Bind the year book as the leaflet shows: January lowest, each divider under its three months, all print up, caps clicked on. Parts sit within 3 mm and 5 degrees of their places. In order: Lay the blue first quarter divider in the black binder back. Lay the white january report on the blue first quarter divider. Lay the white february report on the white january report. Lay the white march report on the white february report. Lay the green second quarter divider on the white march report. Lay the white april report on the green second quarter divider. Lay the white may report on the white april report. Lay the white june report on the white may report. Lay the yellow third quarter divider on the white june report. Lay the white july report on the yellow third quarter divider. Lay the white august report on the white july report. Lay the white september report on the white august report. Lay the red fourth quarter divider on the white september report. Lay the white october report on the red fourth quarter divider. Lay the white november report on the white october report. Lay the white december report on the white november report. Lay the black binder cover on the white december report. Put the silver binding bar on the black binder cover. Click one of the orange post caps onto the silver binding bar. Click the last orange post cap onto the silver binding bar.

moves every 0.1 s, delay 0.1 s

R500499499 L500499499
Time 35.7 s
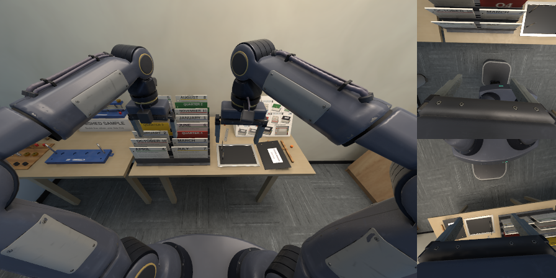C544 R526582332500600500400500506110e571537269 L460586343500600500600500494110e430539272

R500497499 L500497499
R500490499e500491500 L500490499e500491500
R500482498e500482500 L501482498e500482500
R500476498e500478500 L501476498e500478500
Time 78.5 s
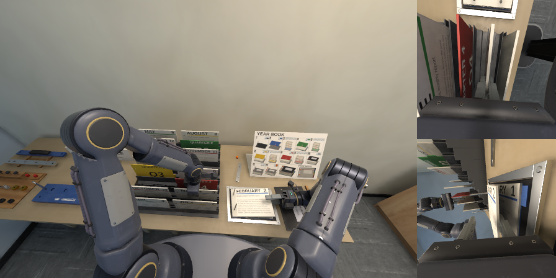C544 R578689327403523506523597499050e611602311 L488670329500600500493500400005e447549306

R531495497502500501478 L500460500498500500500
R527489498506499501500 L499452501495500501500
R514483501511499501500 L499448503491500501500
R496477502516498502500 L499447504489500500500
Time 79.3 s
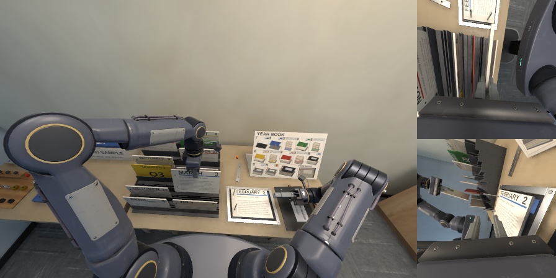C544 R586676329402517509519594528028e615595305 L491633333499598479493479402005e439544296

R482472502518498502500 L548487509494500500500
R482472502518498502500 L550491509495500500500
R482472502519498502500 L544492508496500500500
R482472503519498502500 L537493507497500500500
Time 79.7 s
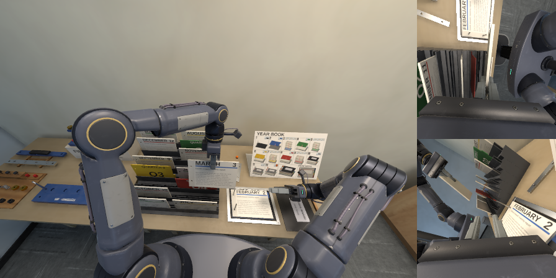C544 R578664330401512510516583554028e614585301 L511625337497595469494469405005e453550307

R482473503518498502500 L523495504498500499500
R482473502518498502500 L509498501
R481472502518498502500
R482472502518498503500
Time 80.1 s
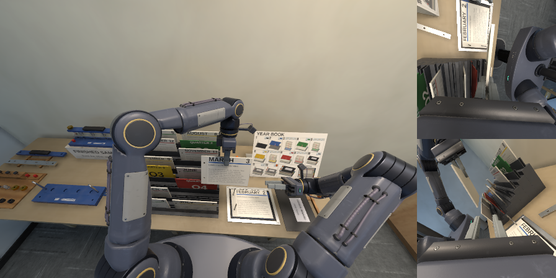C544 R570653332401507510512564576028e611577297 L522624339498594466493466406005e462554312

R481471502519498503500
R479470502519498502500
R477471502515498501500
R477475501507499501500
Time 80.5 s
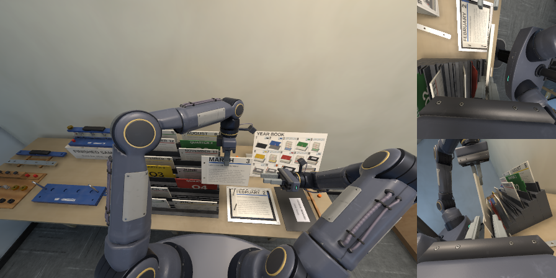C544 R563642333400502508508544590028e609570293 L522624339498594466493466406005e462554312

R482482500
R491492499501500500500
hold
hold
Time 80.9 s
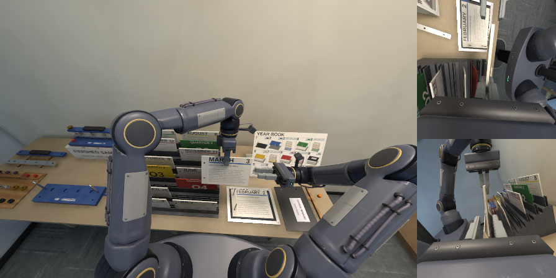C544 R555633334400500507506534594028e606565291 L522624339498594466493466406005e462554312

R499499499
R493499499
R484499499
R477499500
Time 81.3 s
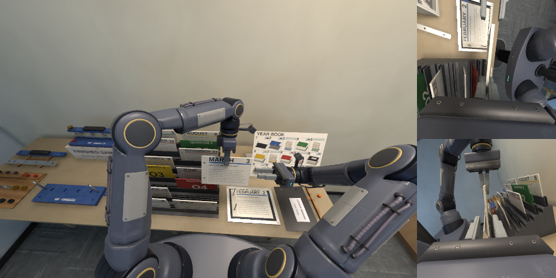C544 R555633334400500507507534594028e605565291 L522624339498594466493466406005e462554312

R474499501
R475499500
R476499500
R482499500
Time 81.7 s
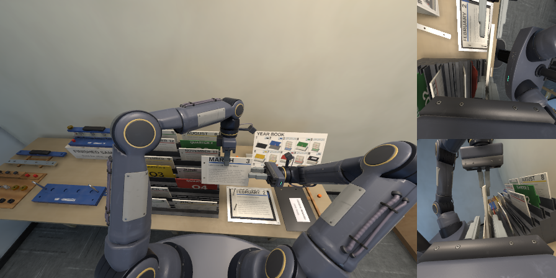C544 R544633334400500507506534594028e603564293 L522624339498594466493466406005e462554312

hold
hold
hold
R499500499500500500472
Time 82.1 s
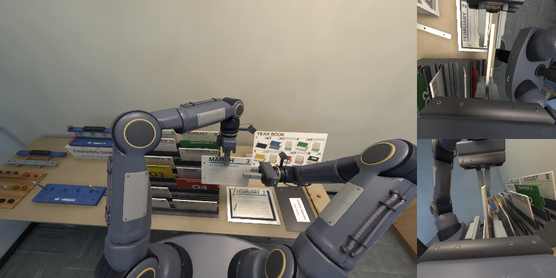C544 R540633335400500507506534594028e602564294 L522624339498594466493466406005e462554312

hold
hold
hold
hold
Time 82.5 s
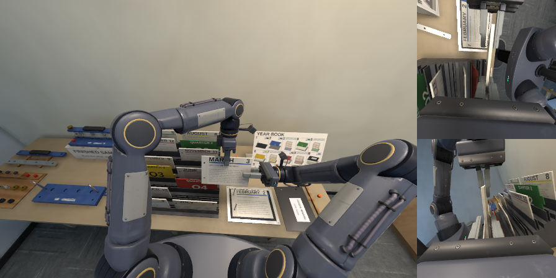C544 R540633335400500507506534594013e602564294 L522624339498594466493466406005e462554312

L499499499
L499500499500500500521
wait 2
L499499499
hold
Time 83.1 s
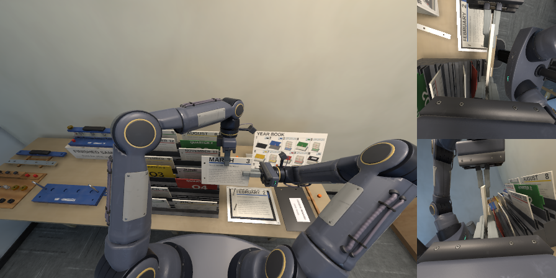C544 R540633335400500507507534594005e602564294 L522624339498594466493466406005e462554312

hold
hold
hold
R502505496499501500500 L499492502
R507516491496501500500 L498479507
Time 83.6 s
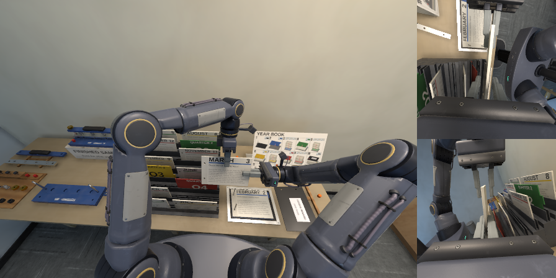C544 R540633335400500507506534594005e602564294 L522624339498594466493466406026e462554312

R516521489491501500500 L492476517502500500500
R526516491485501499500 L482485529506500500500
R532511492482502498500 L474496538508500500500
R533509492481502498500 L470502540509500499500
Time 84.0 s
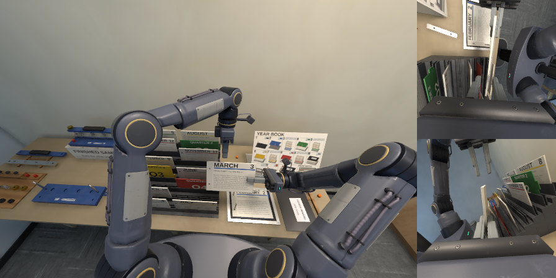C544 R547640331400502508508547588005e605567295 L519616347498595470493470405026e462554313

R532509492481502498500 L469506539510500499500
R533509493481502498500 L467506541511500500500
R532509494482502498500 L469506540510500500500
R531510494482502498500 L469506540510500499500
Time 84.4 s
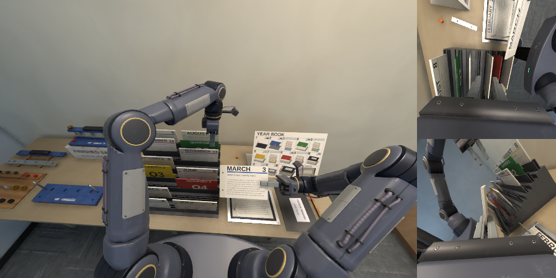C544 R562645328401508510513569571005e607568293 L506618365499599483493483402026e457556315

R526511495481502498500 L470510538510500499500
R522512496481502499500 L472515535509500500500
R516513498482502499500 L480521525506500500500
R512515499482502498500 L490525511
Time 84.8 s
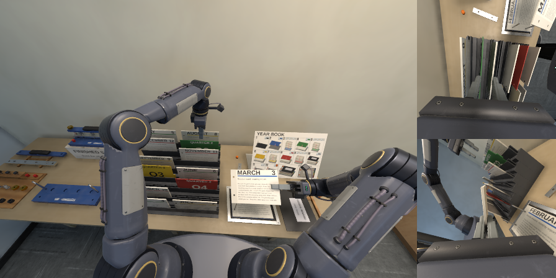C544 R574650326401513510517586548005e609571295 L494623382500600497493497400026e452559318

R507516500482501498500 L497519501502500500500
R503517501481502498500 L499508498
R500517501481502498500
R499517502482502498500
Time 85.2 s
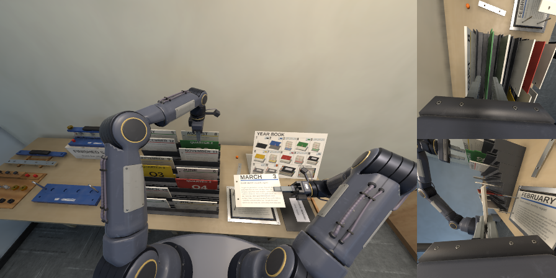C544 R578657326402519508520596521005e609576299 L492631385500600500493500400026e451560319

R499519502486501499500
R499520501491501499500
R499516500e499514511
R499507499e499507506
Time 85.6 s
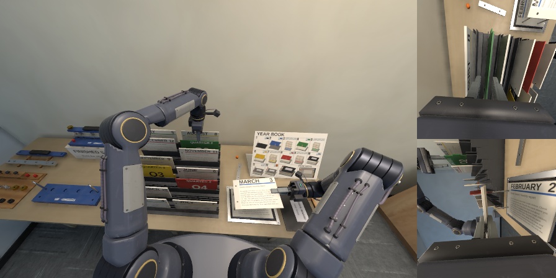C544 R578666327403522506522597499005e609582304 L492631385500600500493500400026e451560319

R499501499500500500500 L499500499
hold
hold
R499503499 L499507499
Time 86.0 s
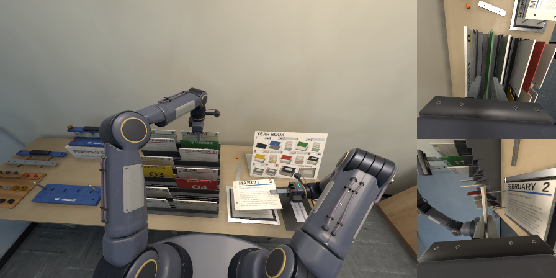C544 R579668327403523506523597498005e609584305 L492631385500600500493500400026e451560319

R499507499 L499514499
R499510499 L499518499
R499511499 L499518499
R499515499 L499517499
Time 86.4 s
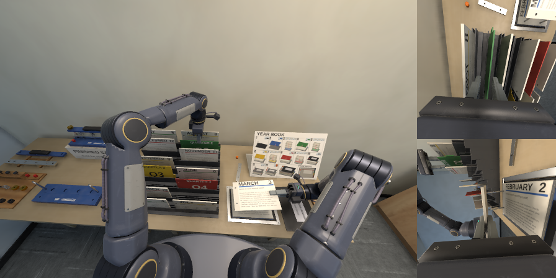C544 R579671327403523506523597499005e609586306 L492636385500600500493500400026e451561320

R499520499 L499515498500500499474
R499523499 L499509499
R499524499 L499503499500500500500
R499523499
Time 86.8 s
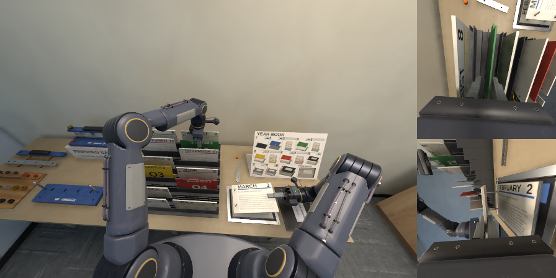C544 R578680327403523506523597499005e611594308 L492643385500600500493500400019e451563321

R499522499
R499513499
hold
hold
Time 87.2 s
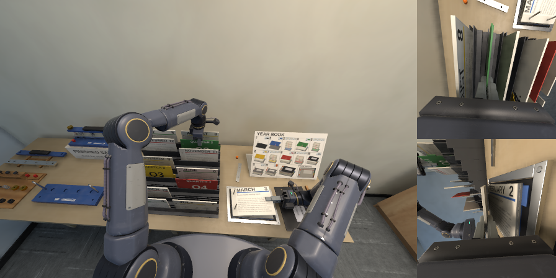C544 R578689327403523506523597498005e612602310 L492643385500600500493500400003e451563321

hold
R499499499500500501540
R499499499500500501540
R499499499500500500540
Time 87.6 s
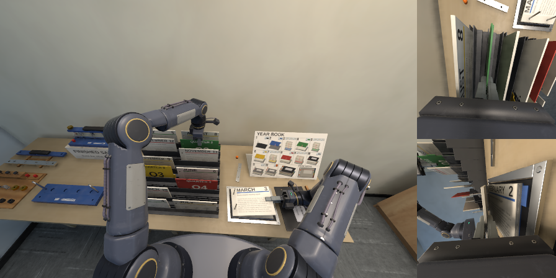C544 R578689327403523506523597499005e612602310 L492643385500600500493500400003e451563321

R499498499500500500540
R499498499500500500536
hold
hold
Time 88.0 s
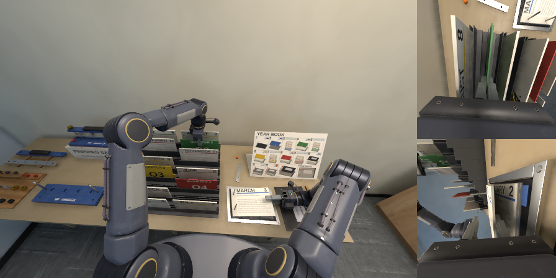C544 R578689327403522506522597498043e612602310 L492643385500600500493500400003e451563321

hold
R508499499 L499490499
R523500498 L499473499
R531496497503500500478 L499457495502500500500
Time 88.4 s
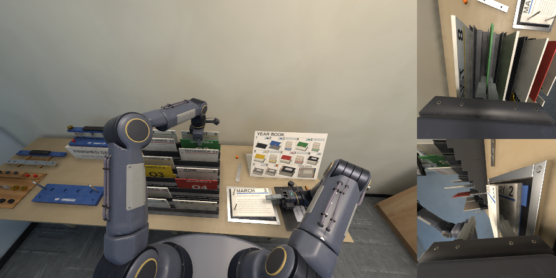C544 R580689327403522506522597498050e613602309 L492641385500600500493500400003e451562321

R528489498507499501500 L499450490505500500500
R514482500511499501500 L498447486507500499500
R496477502516498501500 L498446484509500499500
R484473503518498502500 L502452479507500500500
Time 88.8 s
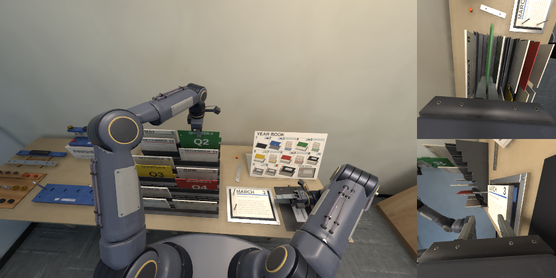C544 R590686327403521507522597505050e616603305 L492624383500600505493505400003e448554313

R481473503518498502500 L511465471501500500500
R481472504519498502500 L521482464494500500500
R482472503519498502500 L528505460488500501500
R482472503519498503500 L533519458484500501500
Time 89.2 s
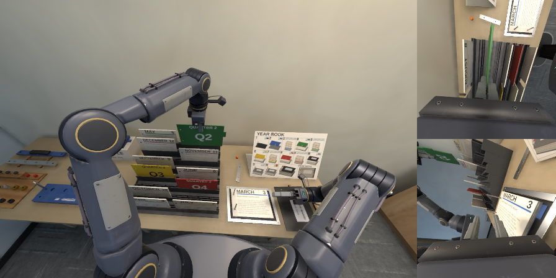C544 R584673329402517509519592535028e616593303 L497606371501600509493509401003e448547303

R482472503518498503500 L534523458483500501500
R482473502518498502500 L533523459483500501500
R482473502519498502500 L532524459483500500500
R481472502519498502500 L529522463485500500500
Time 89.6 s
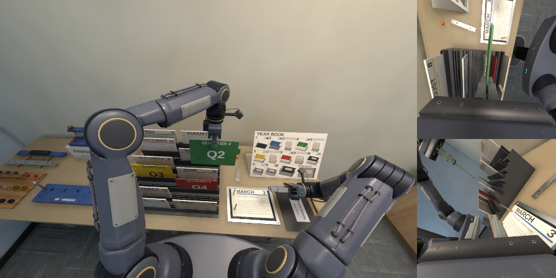C544 R576661330401511510514579560028e614584299 L511615353498599485493485401003e456550307

R481471502518498502500 L524519469488500500500
R482472502518498502500 L515512479492500500500
R482473502518498502500 L506504490496500500500
R480471503519498502500
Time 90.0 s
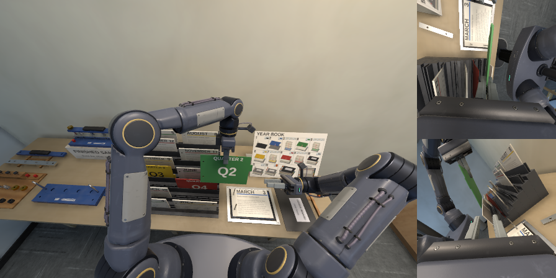C544 R568650332401505509511559580028e612576296 L522624340497594467494467406003e462554312

R479470502519498502500
R478472501514498502500
R477474501508499501500
R481482501
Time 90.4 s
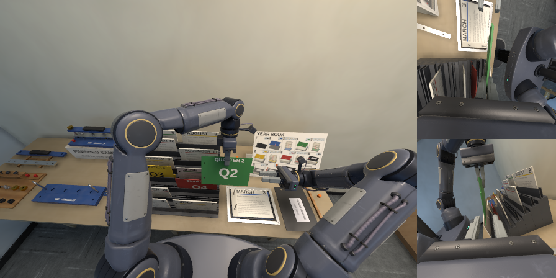C544 R560637333400501507507537593028e609569292 L522624339497594466494466406003e462554312

hold
R498498499500500501500
L499500499
R499499499
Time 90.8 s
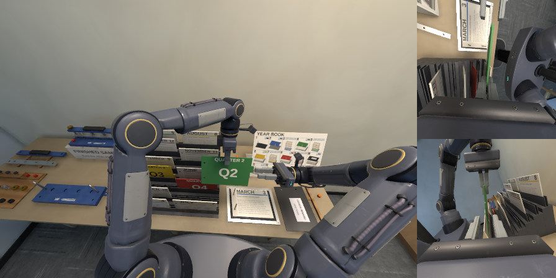C544 R555633334400500507506534594028e607565291 L522624339498594466494466406003e462554312

R493499499
R484498499
R477498500
R473499500
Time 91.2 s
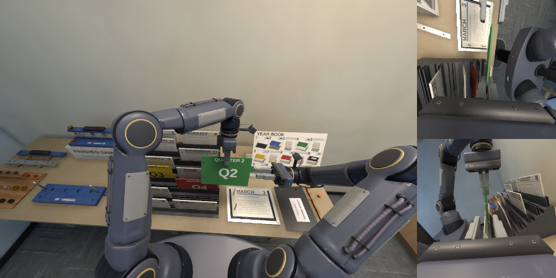C544 R553633334400500507506534594028e606565291 L522624339497594466494466406003e462554312

R474500500
R476500500
R483499500 L499499499
R492499499
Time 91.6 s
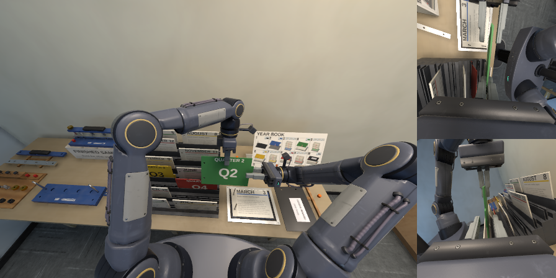C544 R541633334400500507506534594028e604564293 L522624339497594466494466406003e462554312

hold
R499499499
R499499499500500500472
hold
hold
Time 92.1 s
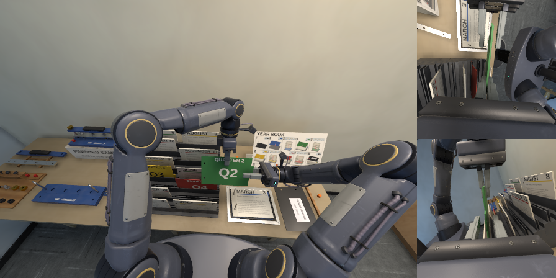C544 R540633335400500507506534594028e603564293 L522624339497594466494466406003e462554312

hold
hold
hold
L499499499501500500524
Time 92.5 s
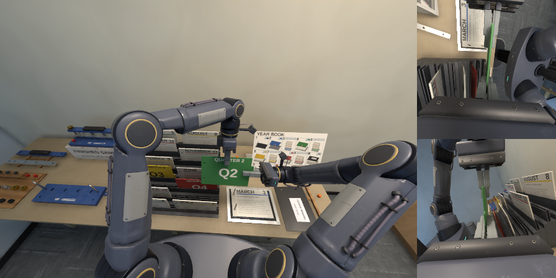C544 R540633335400500507506535594003e603564293 L522624339497594466493465406003e462554312

hold
hold
R499499499
hold
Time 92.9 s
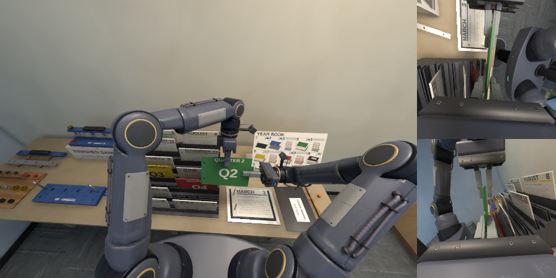C544 R540633334400500507506534594003e603564293 L522624339497594466494466406022e462554312

hold
R502505496499500500500 L498492502
R507517492496501499500 L496478507
R516521490491501499500 L485479506501500500500
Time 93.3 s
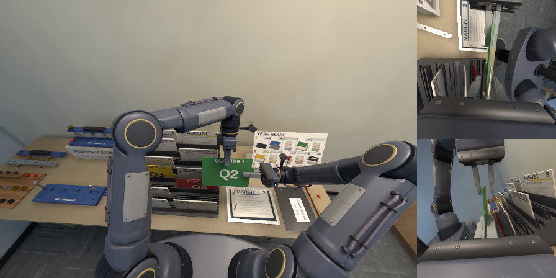C544 R540634334400500507506535593003e604565294 L522623340497594466494466406027e463554312

R525516490485501499500 L466496498502500500500
R531511491482502498500 L452511492503500500500
R532510492482502498500 L450517489504500499500
R533510493482502498500 L451519489504500499500
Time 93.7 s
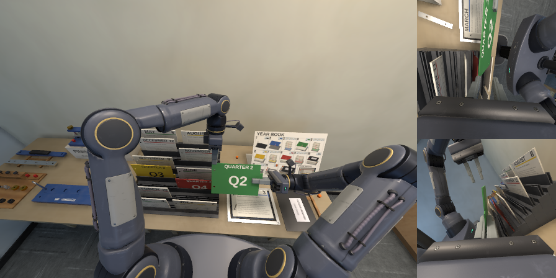C544 R553642330400504509510556582003e607568294 L507621340498595470493470405027e453550307

R533510494481502498500 L452520489504500500500
R532510494481502498500 L451520489504500500500
R531510494482502498500 L450519489504500500500
R527511495482501498500 L450519489504500500500
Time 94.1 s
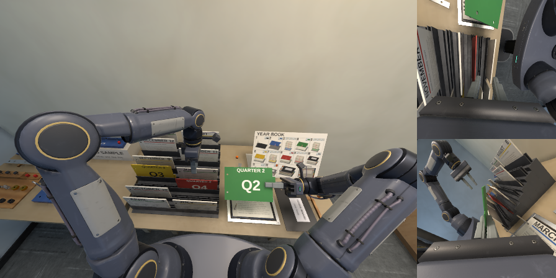C544 R567647327401509510514577563003e609569293 L486630335499597476493476403027e439545297

R521512497482501498500 L452519489503500500500
R517514499481502498500 L451520489503500500500
R512516499481502498500 L450520489504500500500
R507517499482502498500 L451519489504500500500
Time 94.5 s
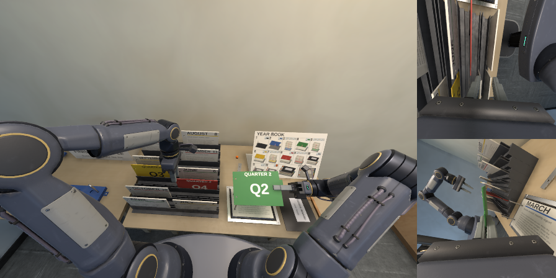C544 R577653326402515509517591538003e610573295 L465639331499598481493481402027e429542286

R503517501482502498500 L451519489504500500500
R501518502482502498500 L451519489504500500500
R500518502482502498500 L451520489504500501500
R500519501485502498500 L453522489505500501500
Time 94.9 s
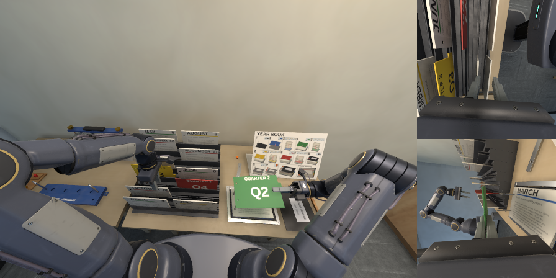C544 R579661327402520507520597511003e610578300 L443648327500599487493487401027e424541277

R499520501491501499500 L457526489506500500500
R499516500496500500500 L469528490507500500500
L485529492508500500500
R500501499 L496522495506500500500
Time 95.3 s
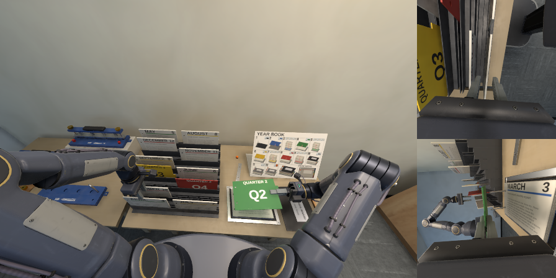C544 R579668328402521506521598498003e611584304 L428660323500600496493496400027e422542274

L499510497503500500500
L500502499
hold
hold
R500503499500501500500 L500507499
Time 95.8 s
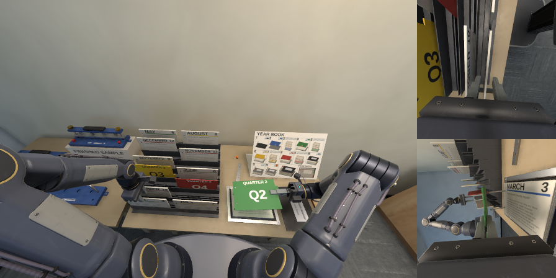C544 R579669328403522506522598499003e611585304 L427664322500600500493500400027e421542276

R501508499 L500514499
R501510500 L499518499
R500511500 L499518500
R499515499 L500517499
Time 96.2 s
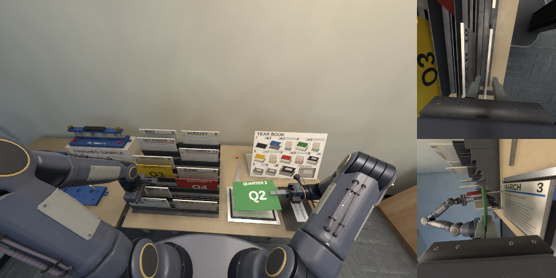C544 R579671328403522506522598498003e611587305 L428668322500600500493500400027e420544281

R499519498 L500516499500500500474
R500522498 L500509499
R500524499
R500523499
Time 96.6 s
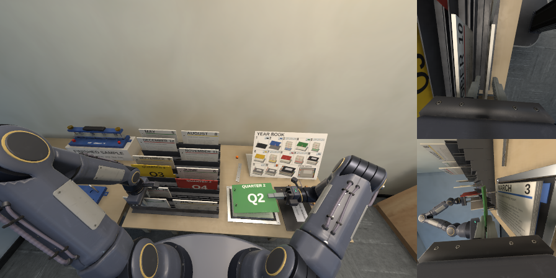C544 R579680327403522507521598498003e613594307 L428676322500600500493500400027e419547288

R499521499500500500540
R499513499500500500540 L499500499
R499504499500500500540
R500499499500500500540
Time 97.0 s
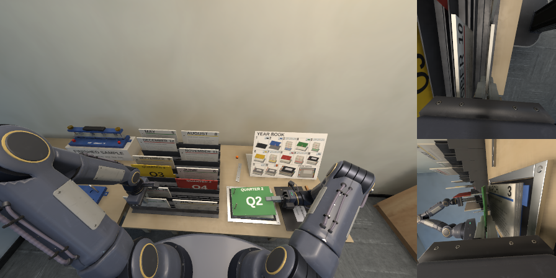C544 R579688328403521507521598498003e614602309 L428676322500600500493500400005e419547288

R500499499500500500537
hold
R499499499
hold
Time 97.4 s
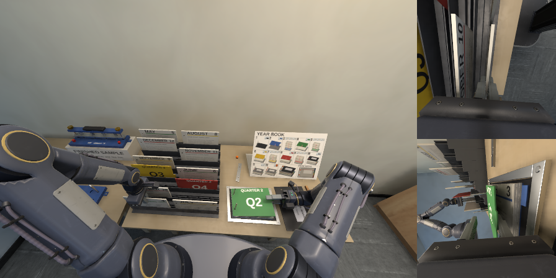C544 R579689328403521507521598498043e614603309 L427676323500600500493500400005e419547288

R502499499 L500497499
R515499499 L500483499
R529498498501500500478 L500466500
R531493497505500500500 L499453502495500501500
